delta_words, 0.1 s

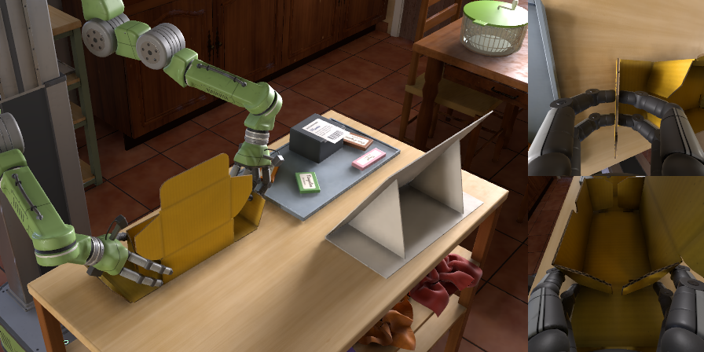R -248 1036 1099, 55 65 53, 70 0 -72, 126, tips 18 -76 146, 18 78 144, -18 66 148, -18 -65 148. L -19 1025 1317, -14 92 -37, -67 -37 -64, 0, tips 18 8 130, 18 -6 130, -18 -6 130, -18 8 130. Base. Camera 1068, 1 59 81, 100 -3 0

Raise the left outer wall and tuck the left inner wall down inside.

R right 1 down 1 away 1 tipaway 0t500501500i500500500m500502499r500497499 L left 4 up 22 near 7 tipaway 3 tipright 4t500487490i500519487m500521485r500478483 B500500500
